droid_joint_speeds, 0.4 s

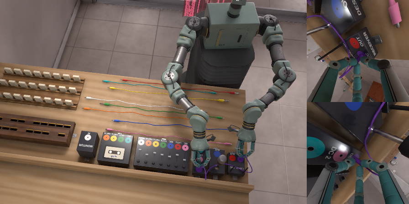R joints 81 28 -72 61 74 -70 53, 788 -242 71, 69 4 -72, 72 0 69, 12, tips 0 -16 147, 10 11 146, -7 10 143. L joints 89 5 -90 60 76 -71 74, 749 -20 72, 67 -12 -73, -72 12 -68, 7, tips 0 16 147, 8 -6 144, -7 -7 144. Torso joints 226. Base. Camera 1241 -516 1511, -49 3 -87, 5 100 1

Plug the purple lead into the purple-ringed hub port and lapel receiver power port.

[-0.02, 0.03, 0.00, 0.07, -0.02, -0.01, 0.05, 1.00, 0.000, -0.006, 0.003, 0.000, 0.000, 0.000, 0.000, 0.000, 0.000, 0.00, 0.01, 0.00, 0.02, 0.00, -0.01, 0.02, 1.00, 0.000, 0.000, 0.000, 0.000, 0.000, 0.000, 0.000, 0.000, 0.000, 0.000, 0.000, 0.000, 0.000]
